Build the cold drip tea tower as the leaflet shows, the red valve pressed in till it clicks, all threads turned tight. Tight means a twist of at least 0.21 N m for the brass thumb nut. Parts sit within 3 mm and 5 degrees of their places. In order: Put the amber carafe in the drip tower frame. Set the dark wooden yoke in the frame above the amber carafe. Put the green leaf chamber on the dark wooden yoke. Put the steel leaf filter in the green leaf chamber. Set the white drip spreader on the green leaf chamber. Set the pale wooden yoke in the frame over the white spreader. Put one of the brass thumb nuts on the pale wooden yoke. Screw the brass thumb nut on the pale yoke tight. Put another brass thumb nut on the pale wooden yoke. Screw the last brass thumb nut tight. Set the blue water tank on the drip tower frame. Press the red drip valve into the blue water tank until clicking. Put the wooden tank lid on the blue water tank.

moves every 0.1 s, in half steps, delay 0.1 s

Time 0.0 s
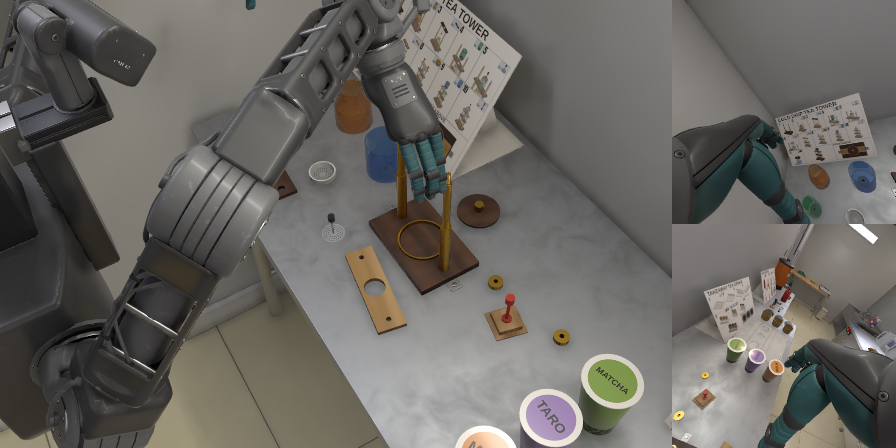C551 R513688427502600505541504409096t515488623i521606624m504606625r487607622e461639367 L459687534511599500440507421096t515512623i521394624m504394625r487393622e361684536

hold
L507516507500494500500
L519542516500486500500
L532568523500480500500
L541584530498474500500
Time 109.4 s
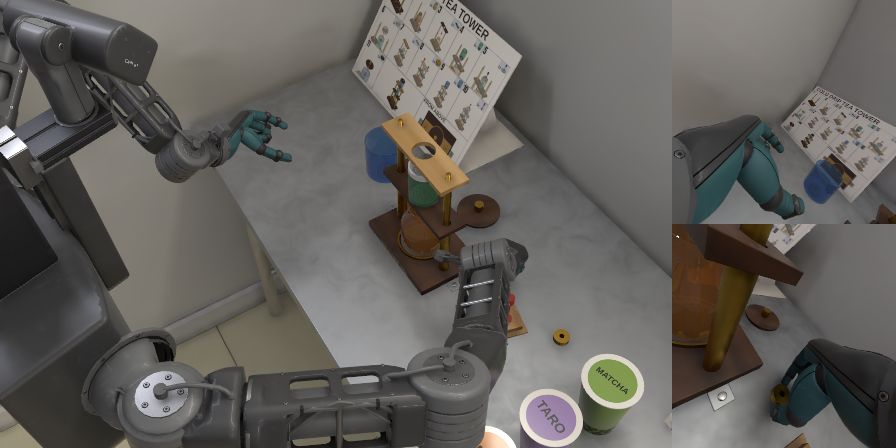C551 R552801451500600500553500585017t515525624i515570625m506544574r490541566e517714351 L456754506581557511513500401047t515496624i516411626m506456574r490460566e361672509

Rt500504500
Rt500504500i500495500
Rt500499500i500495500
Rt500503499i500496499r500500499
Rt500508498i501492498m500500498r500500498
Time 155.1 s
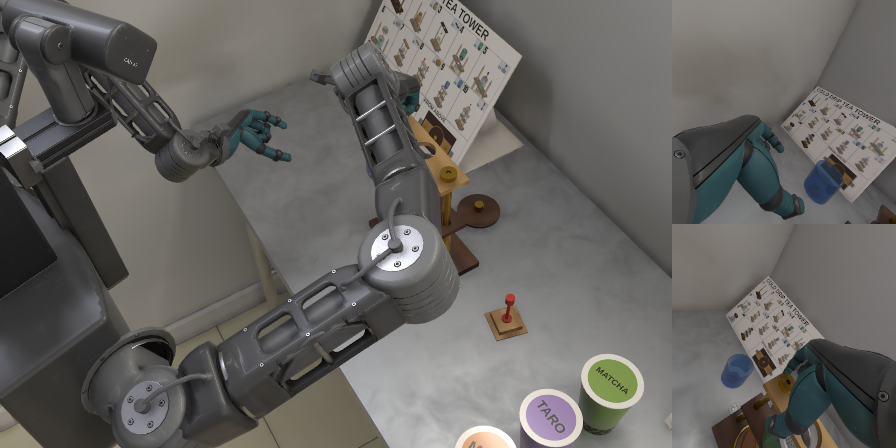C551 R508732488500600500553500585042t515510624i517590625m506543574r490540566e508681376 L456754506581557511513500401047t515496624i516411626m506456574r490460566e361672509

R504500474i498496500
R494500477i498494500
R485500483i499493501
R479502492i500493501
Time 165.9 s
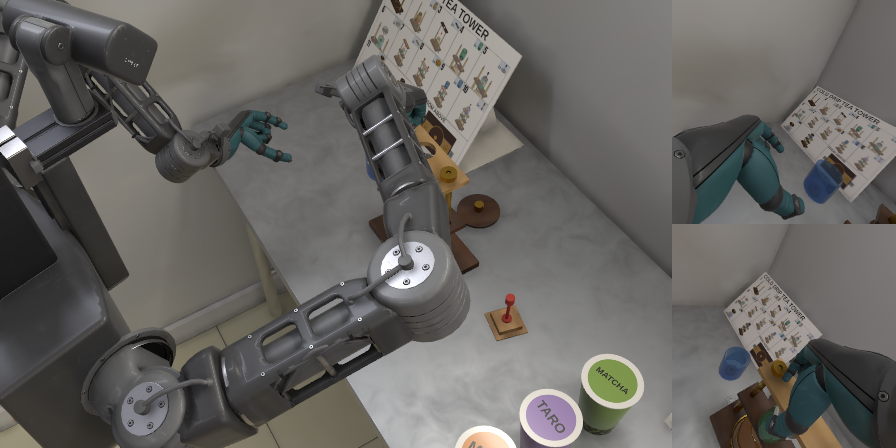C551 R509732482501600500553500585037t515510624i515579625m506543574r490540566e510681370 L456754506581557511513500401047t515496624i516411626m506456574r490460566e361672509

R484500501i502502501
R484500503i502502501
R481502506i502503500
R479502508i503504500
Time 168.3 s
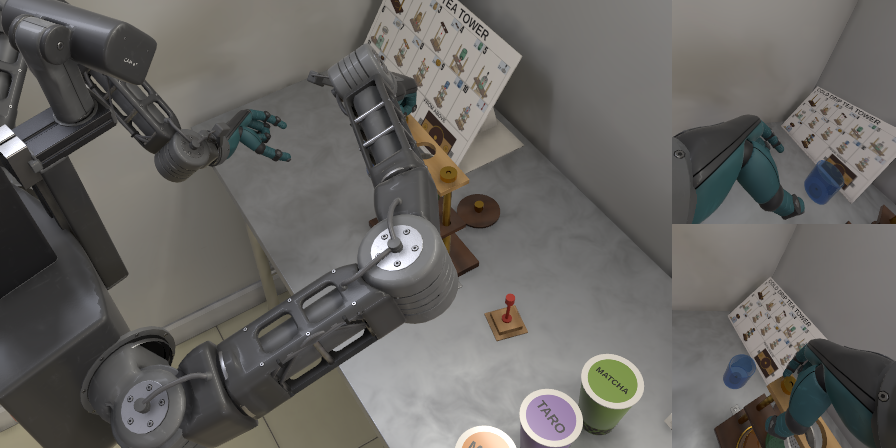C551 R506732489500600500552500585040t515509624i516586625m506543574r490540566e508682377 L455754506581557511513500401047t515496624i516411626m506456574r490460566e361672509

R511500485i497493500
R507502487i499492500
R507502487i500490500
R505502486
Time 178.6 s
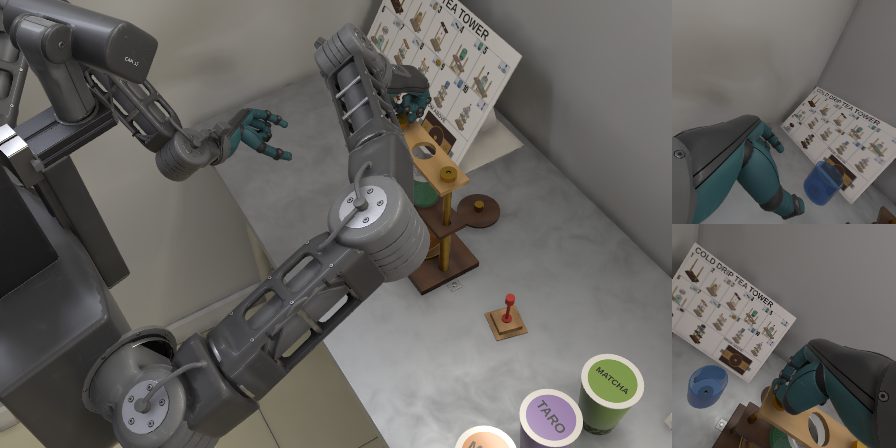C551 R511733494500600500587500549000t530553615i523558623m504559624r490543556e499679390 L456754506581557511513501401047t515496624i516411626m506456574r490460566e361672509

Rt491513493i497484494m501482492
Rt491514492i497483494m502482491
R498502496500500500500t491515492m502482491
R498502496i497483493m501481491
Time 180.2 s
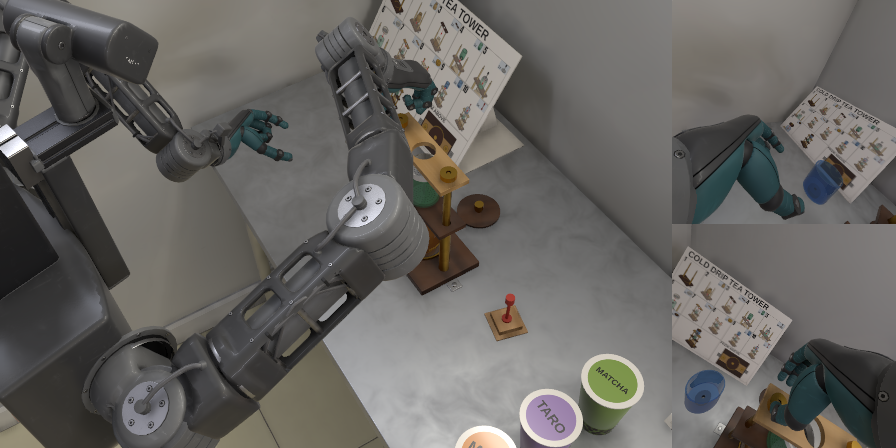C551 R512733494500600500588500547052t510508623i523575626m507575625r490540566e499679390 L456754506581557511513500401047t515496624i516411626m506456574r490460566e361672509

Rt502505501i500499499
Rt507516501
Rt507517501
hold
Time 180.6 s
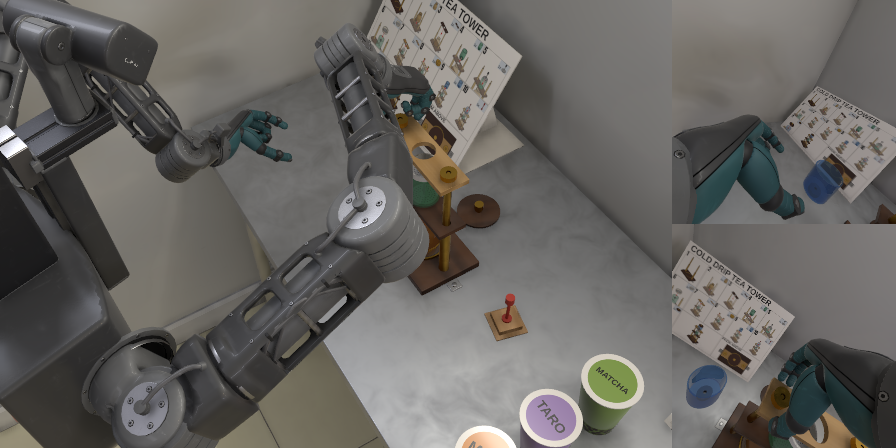C551 R511733493500600500588500548044t514515624i523574625m506575625r490540566e499679390 L456754506581557511513500401047t515496624i516411626m506456574r490460566e361672509

hold
hold
hold
hold
hold
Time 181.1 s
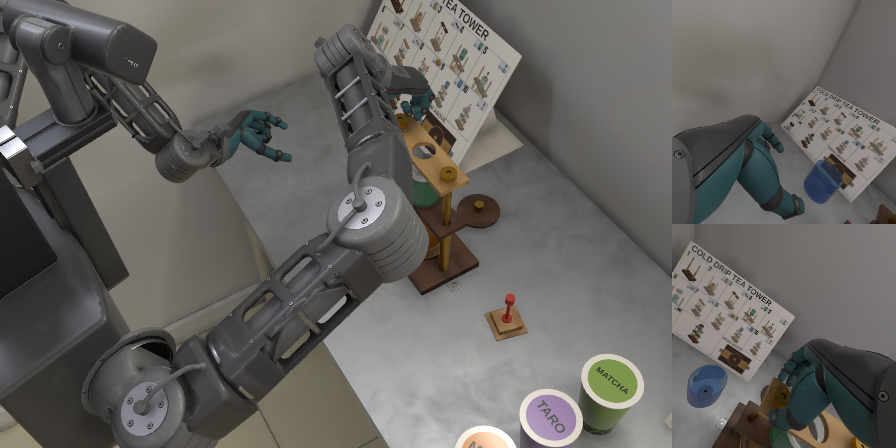C551 R511733494500600500588500548041t514519624i523574625m506575625r490540566e499679390 L456754506581557511513500401047t515496624i516411626m506456574r490460566e361672509

R500492496t501498500i500502500m500502500
R499482494498500500500
R498478496
R498480500
R500488500
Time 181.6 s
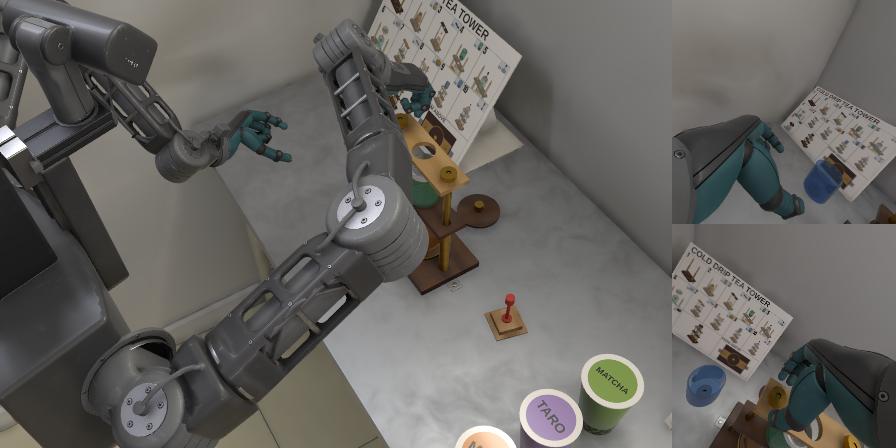C551 R511729493500600500588500548044t515517624i523576625m506577625r490540566e499677390 L456754506581557511513500401047t515496624i516411626m506456574r490460566e361672509

hold
hold
hold
R500500500500490500500
R500500500500478500500
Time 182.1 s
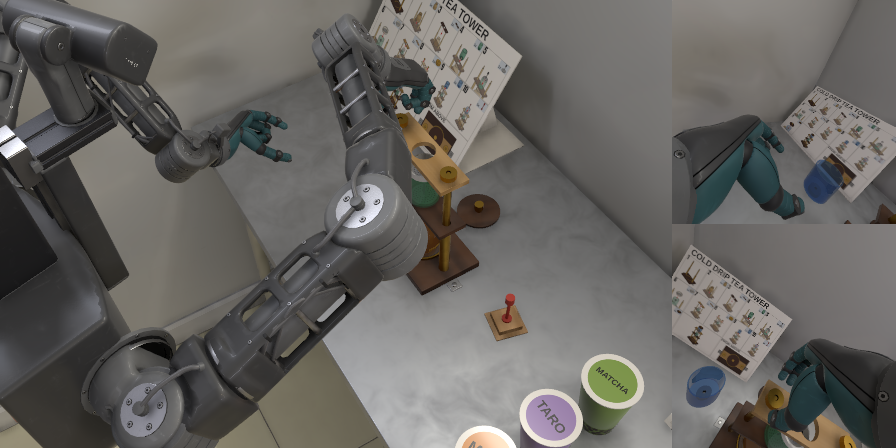C551 R511728493500600500588500548044t515517624i523576625m506577625r490540566e499677390 L456754506581557511513500401047t515496624i516411626m506456574r490460566e361672509

R500500500500468500500
R498500500500464500500
R500500500502462500500
R500500500502460500500
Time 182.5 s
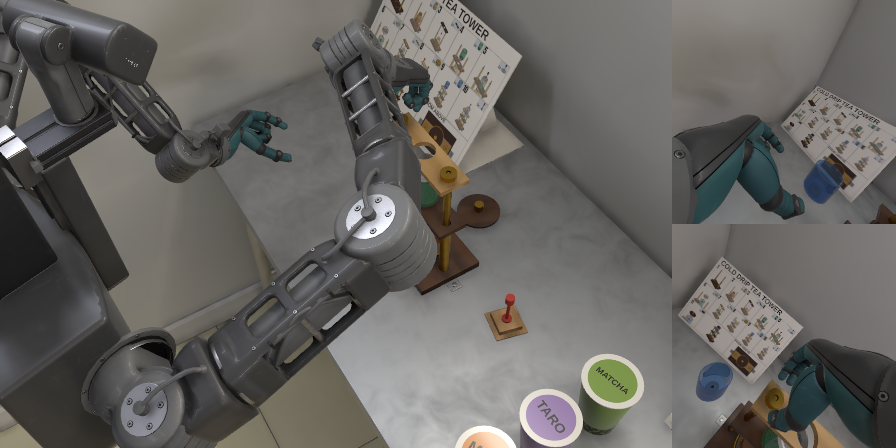C551 R511728493500600499576500565044t515517624i523576625m506577625r490540566e502678386 L456754506581557511513500401047t515496624i516411626m506456574r490460566e361672509

R500500500500460500500
R500500500500462500500
R500500500500462500500
R500500500500460500500
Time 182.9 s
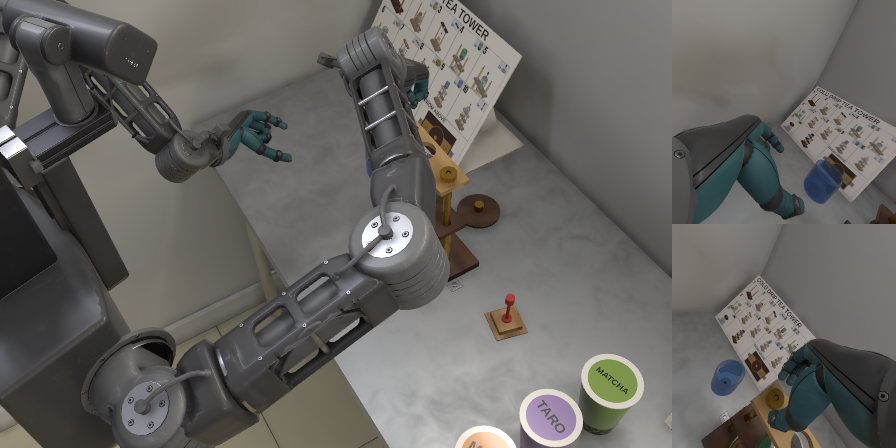C551 R511729493501600500551500586044t515517624i523576625m506577625r490540566e506682380 L456754506581557511513500401047t515496624i516411626m506456574r490460566e361672509

R500500500500462502500
R500500500502464502500
R500500500500470500500
R500500498500476500500
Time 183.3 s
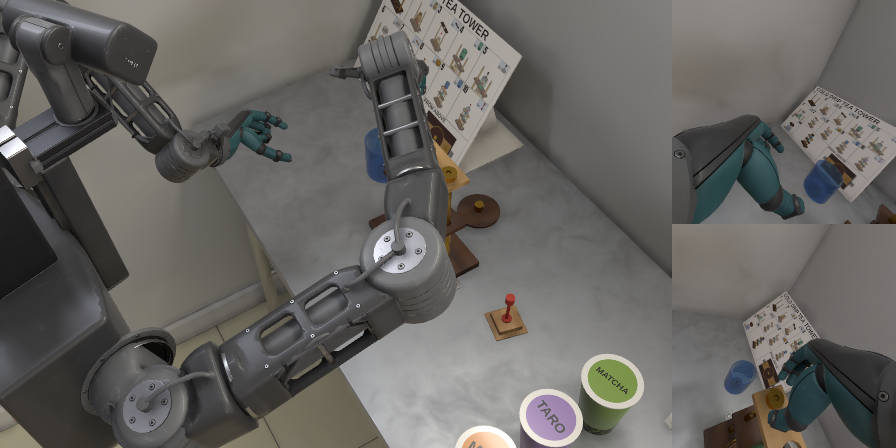C551 R511729493500600500526500597044t515517624i523576625m506577625r490540566e508686379 L456754506581557511513500401047t515496624i516411626m506456574r490460566e361672509

hold
R500500500500496500500
hold
hold
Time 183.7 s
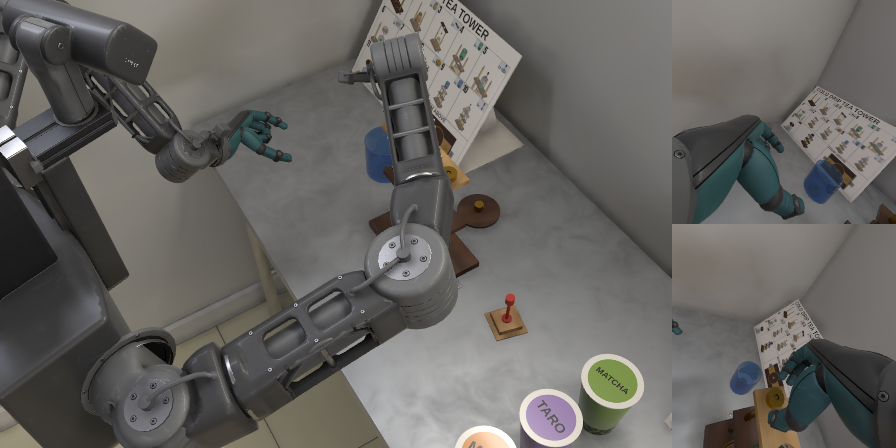C551 R511728493500600500518500598044t515517624i523576625m506577625r490540566e509687378 L456754506581557511513500401047t515496624i516411626m506456574r490460566e361672509

R500510500t500505500i500495500m500495500
R500518500
R500524500t500505500m500495500
R500520500t500504500i500496500m500495500
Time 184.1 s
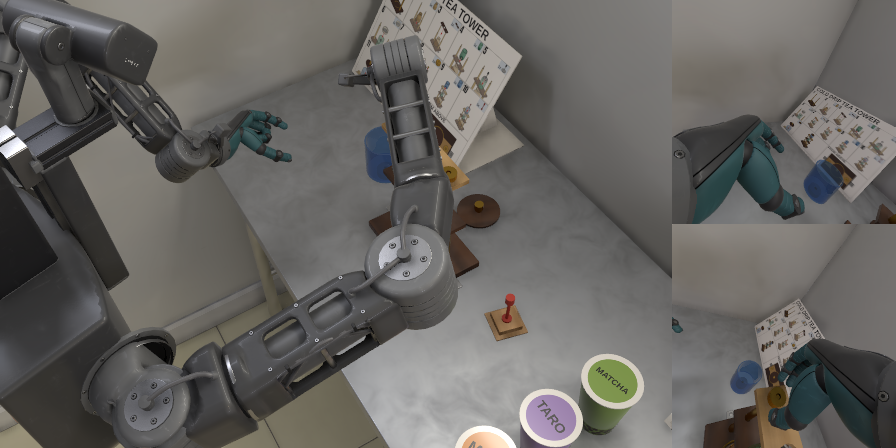C551 R511731493500600500518500598036t515521624i523572625m506572625r490540566e509688379 L456754506581557511513500401047t515496624i516411626m506456574r490460566e361672509

R500512500t500504500i500496500m500495500
Rt500504500i500496500m500495500
Rt499504500i500496500m500495500
Rt499504500i500496500m500495500
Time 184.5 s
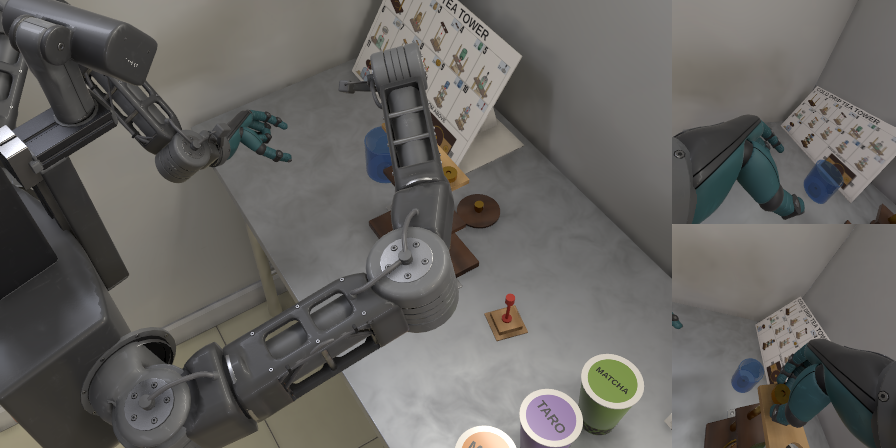C551 R511733493500600500518500598028t516525624i523568625m506567625r490540566e509689378 L456754506581557511513500401047t515496624i516411626m506456574r490460566e361672509

Rt500504500i500496500m500498500
Rt500501500i501500500
Rt501515496i499494498m500493497r500500498
Rt503528489i498487495m499486493r500500497
Rt505537483i497481493m499481491
Rr500500497
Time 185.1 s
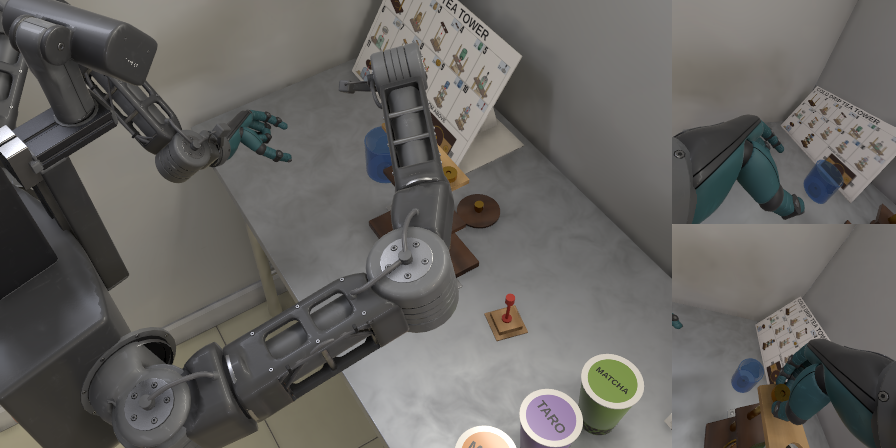C551 R511733493500600500518500598020t515529624i523564625m506564625r490540564e509689378 L456754506581557511513500401047t515496624i516411626m506456574r490460566e361672509

R500500500500502502500m499481491r500500497
R500500502500510502500
R502500502500520500500r500500497
R502500502500526498500
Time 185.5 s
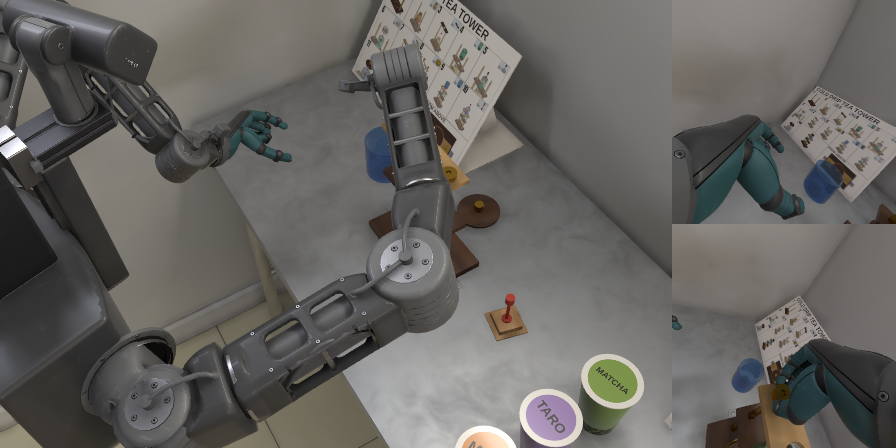C551 R511733493500600500522500598019t514530624i523563625m505563625r490540561e509688379 L456754506581557511513500401047t515496624i516411626m506456574r490460566e361672509

R502500500500528500500r500501497
R504500500500530500500
R504500500498530500500t510536483r500501498
R504500500498528500500
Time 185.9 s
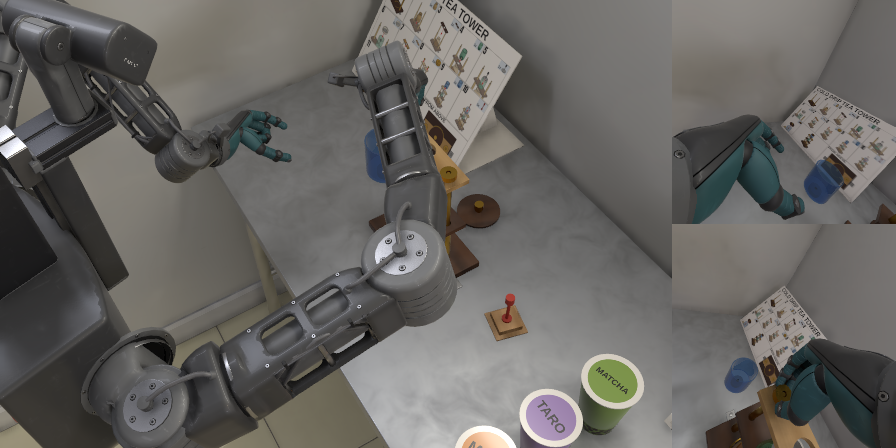C551 R510733493499600500541500591018t509530623i524562624m505564625r490541558e507685380 L456754506581557511513500401047t515496624i516411626m506456574r490460566e361672509

R504500498500528500500
R504500498500522498500t514537483m500480491r500501499
R502500498500514498500
R500500500500510500500e493488505
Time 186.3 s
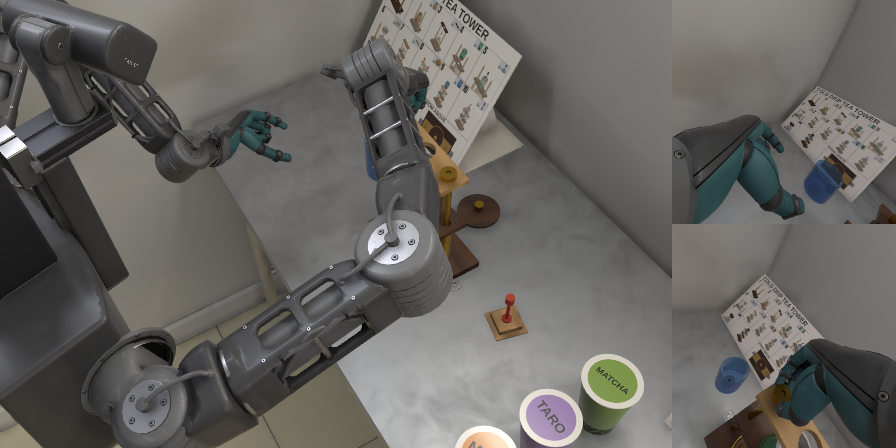C551 R511733493500600500555500584017t509530623i524563625m505562624r490542556e506684381 L456754506581557511513500401047t515496624i516411626m506456574r490460566e361672509

R500500500500510500500t514536483i497482493m499483492r500501500
R500500502498510500500
R498500502498512500500
R498500502500518500500t516536483m498482492
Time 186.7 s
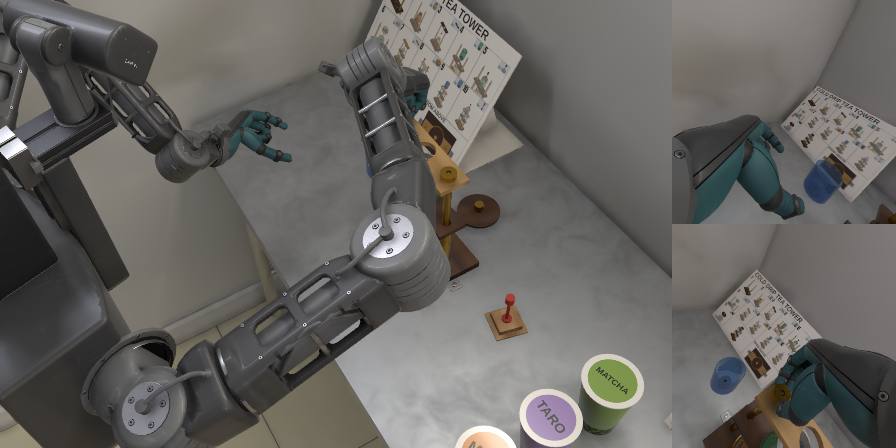C551 R511733493500600499561500579017t509530623i525562625m507563625r490543556e505682383 L456754506581557511513500401047t515496624i516411626m506456574r490460566e361672509

R498500502500522500500
R498500502500520500500t517537483
R498500502500514500500
R500500502500512500500t518537482i496482493
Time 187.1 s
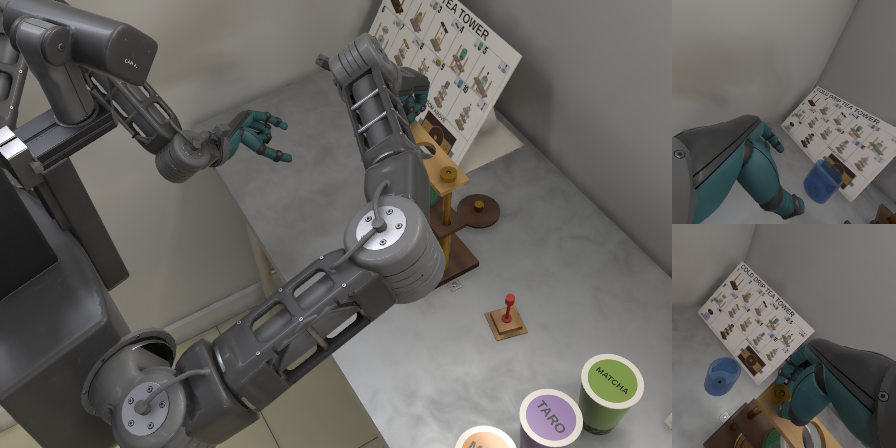C551 R511733493500600500570500572017t509530623i525562625m506562625r490543556e504681384 L456754506581557511513500401047t515496624i516411626m506456574r490460566e361672509

R500500502500512500500
R500500500500510500500
R500500500500510502500
R500500502500512502500t517538482m499482491
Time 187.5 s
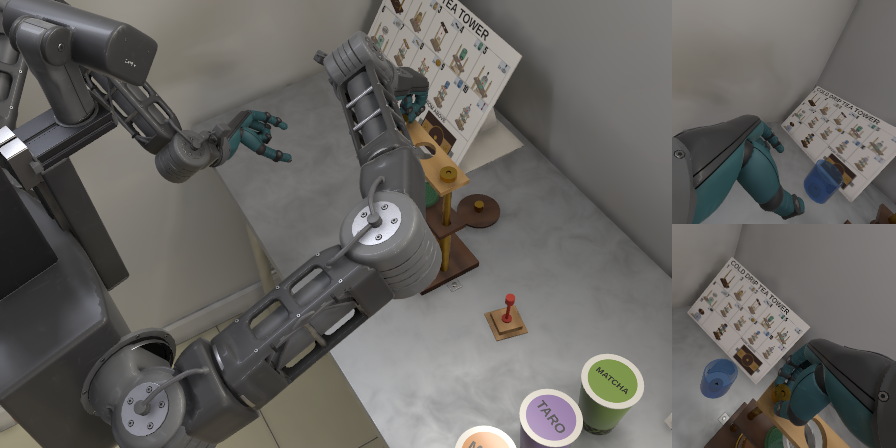C551 R511733493500600500575500567018t512530624i525562625m506563625r490543556e503680385 L456754506581557511513500401047t515496624i516411626m506456574r490460566e360672509

R500500502500512500500
R500500500500510500500
R502500500500510500500
R502500502500512500500t517537481i495481492
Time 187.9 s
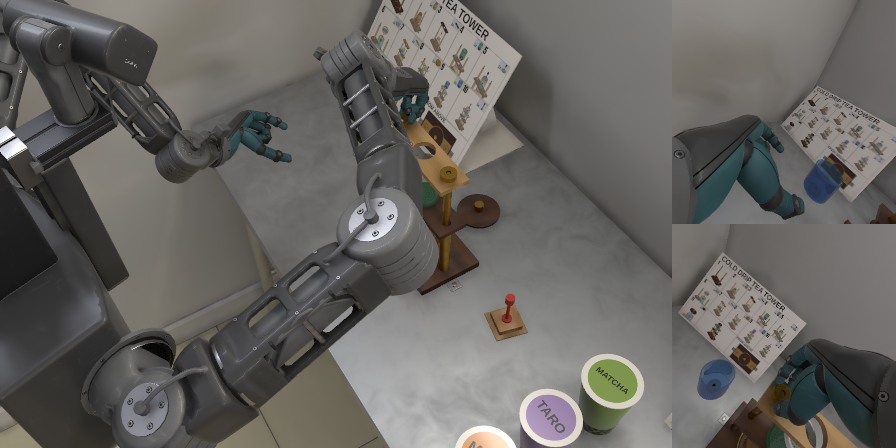C551 R511733493499600500579500561017t512530624i526562625m504562625r490543556e502680387 L456754506581557511513500401047t515496624i516411626m506456574r490460566e361672509

R502500502500512500500
R502500502500512500500
R502500502498512500500
R500500500500498500500
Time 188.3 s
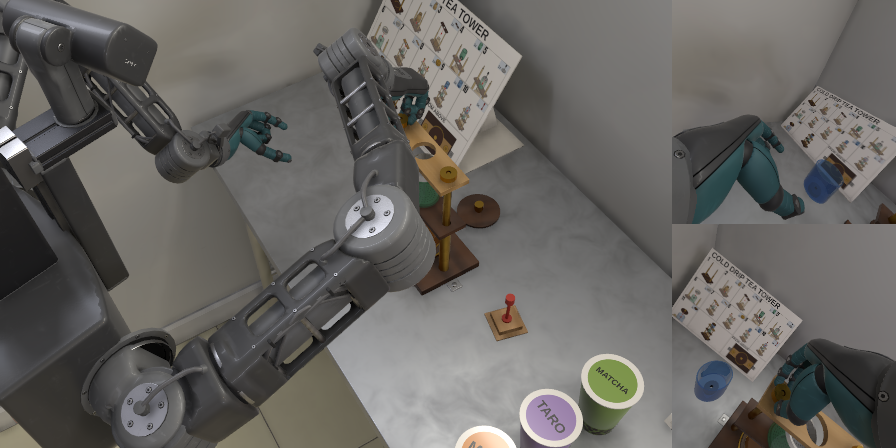C551 R511733493499600500583501555017t512530624i526562625m504562625r490543556e501679388 L456754506581557511513500401047t515496624i516411626m506456574r490460566e361672509

hold
Rt518537481i494480491
hold
hold
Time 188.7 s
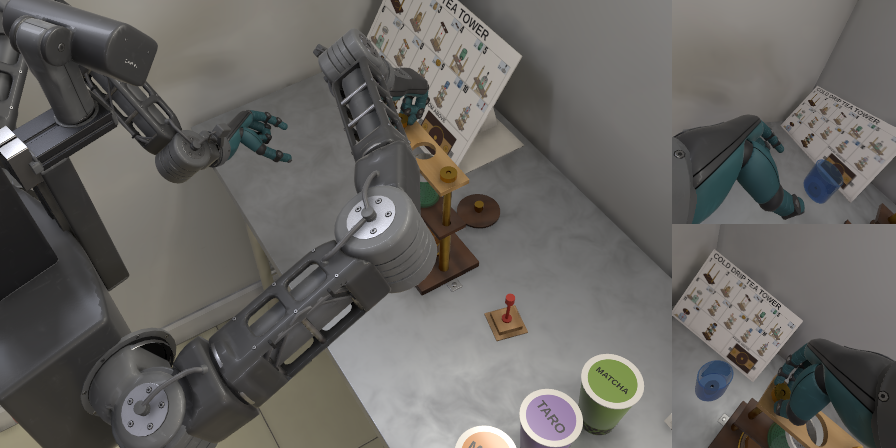C551 R511733493500600500582500558018t513530624i523564625m504561624r490543556e502680387 L456754506581557511513500401047t515496624i516411626m506456574r490460566e361672509

R497500506500512500500i499479492m501487494
R495500508500524500500
R495500510500528500500
R495500510500526500500i497478491
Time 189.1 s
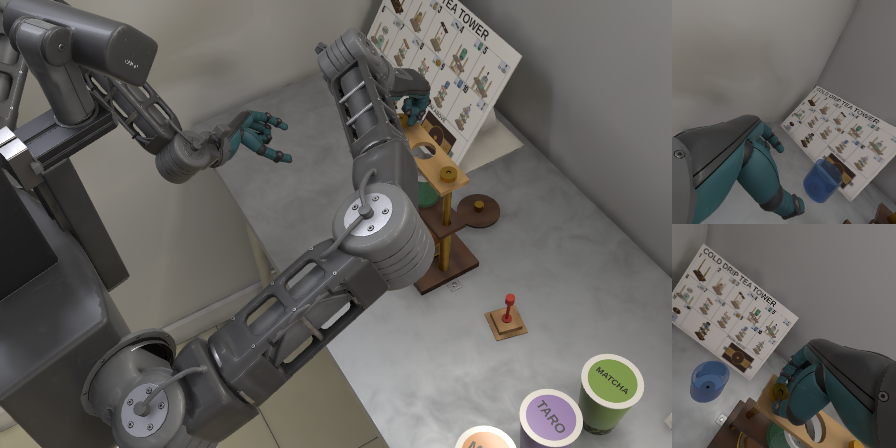C551 R511733492500600500586500551017t515530624i523564625m505559624r490543556e500679388 L456754505581557511513500401047t515496624i516411626m506456574r490460566e361672509

R495500510500516500500
hold
hold
R500500502500500500500
